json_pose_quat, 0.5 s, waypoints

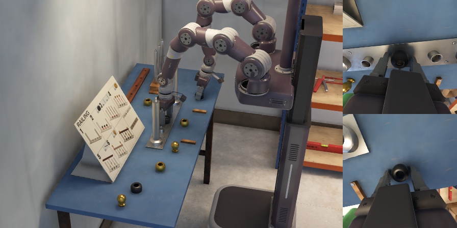R 354 -209 19, 21 -2 -98, -9 -100 0, 57. L 468 70 25, -1 0 -100, -29 -96 0, 59. Base. Camera -27 2129 1415, 19 -82 -54, -97 -23 1
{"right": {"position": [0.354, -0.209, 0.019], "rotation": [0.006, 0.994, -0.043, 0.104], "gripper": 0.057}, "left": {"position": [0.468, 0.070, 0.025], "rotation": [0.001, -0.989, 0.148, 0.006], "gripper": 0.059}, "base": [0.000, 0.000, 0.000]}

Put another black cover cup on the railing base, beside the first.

{"right": {"position": [0.356, -0.199, 0.039], "rotation": [0.003, 0.994, -0.026, 0.106], "gripper": 0.035}, "left": {"position": [0.471, 0.071, 0.045], "rotation": [0.001, -0.989, 0.148, 0.007], "gripper": 0.070}}
